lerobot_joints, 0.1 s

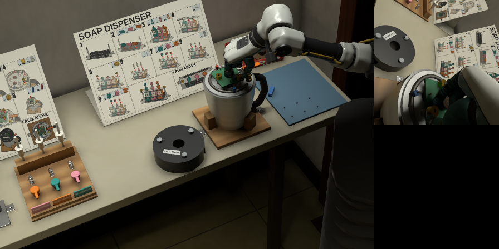R joints -3 34 127 22 -82 8, 413 -344 1004, 2 -17 -99, 99 13 0, 5, tips 14 33 124, 16 61 125, 6 45 63, -10 43 56, -22 42 51. Torso joints 452. Base. Camera 202 1001 2150, 19 -69 -70, -98 -20 -7
{"j1.pos": -3.1, "j2.pos": 34.2, "j3.pos": 126.6, "j4.pos": 22.4, "j5.pos": -82.4, "j6.pos": 8.3, "grip.pos": 5, "thumb_x.pos": 13.6, "thumb_y.pos": 32.8, "thumb_z.pos": 124.1, "index_x.pos": 15.7, "index_y.pos": 61.3, "index_z.pos": 124.7, "middle_x.pos": 6.5, "middle_y.pos": 44.6, "middle_z.pos": 63.0, "ring_x.pos": -9.7, "ring_y.pos": 42.7, "ring_z.pos": 55.8, "little_x.pos": -22.1, "little_y.pos": 41.8, "little_z.pos": 50.9, "t1.pos": 451.7, "forward.pos": 0.0, "left.pos": 0.0, "turn_left.pos": 0.0}

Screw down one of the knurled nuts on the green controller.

{"j1.pos": -3.3, "j2.pos": 34.8, "j3.pos": 126.6, "j4.pos": 22.9, "j5.pos": -82.0, "j6.pos": 8.6, "grip.pos": 8, "thumb_x.pos": 14.2, "thumb_y.pos": 31.5, "thumb_z.pos": 123.8, "index_x.pos": 15.6, "index_y.pos": 63.0, "index_z.pos": 124.5, "middle_x.pos": 6.5, "middle_y.pos": 44.6, "middle_z.pos": 63.0, "ring_x.pos": -9.8, "ring_y.pos": 41.4, "ring_z.pos": 56.3, "little_x.pos": -21.9, "little_y.pos": 41.3, "little_z.pos": 52.3, "t1.pos": 451.7, "forward.pos": 0.1, "left.pos": 0.1, "turn_left.pos": 0.0}
